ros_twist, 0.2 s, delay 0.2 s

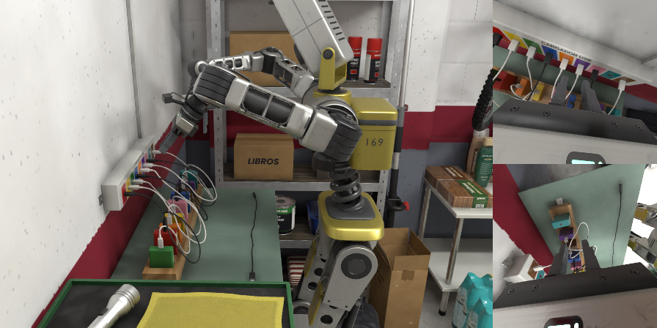R 453 -264 266, -1 18 -98, -100 -4 0, 27. L 523 -39 277, 62 9 -78, 17 -99 2, 26. Base. Camera 197 1208 703, 6 -93 -35, -100 -6 0

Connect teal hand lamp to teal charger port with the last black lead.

right_twist: {linear: {x: -0.048, y: 0.005, z: 0.001}, angular: {x: -0.31, y: -0.02, z: 0.03}}
right_gripper: {position: 0.024}
left_twist: {linear: {x: -0.125, y: 0.085, z: 0.021}, angular: {x: -0.05, y: 0.06, z: 0.71}}
left_gripper: {position: 0.030}
cmd_vel: {linear: {x: 0.000, y: 0.000}, angular: {z: 0.00}}
